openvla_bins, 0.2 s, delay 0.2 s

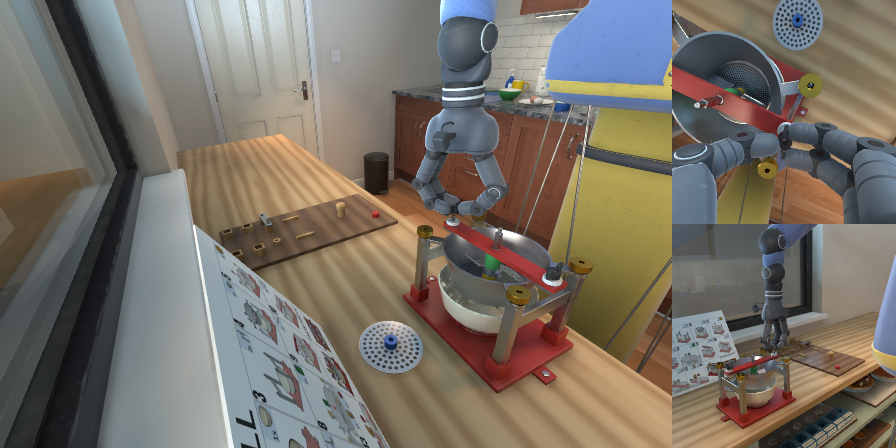R 212 -23 565, 11 89 45, -72 -24 65, 6, tips 0 -17 159, 15 13 160, -15 11 160. Base. Camera 455, -6 -87 -49

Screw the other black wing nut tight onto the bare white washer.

128 130 129 128 128 128 0 128 128 128 128 128 128 128 128 128 128 128 128
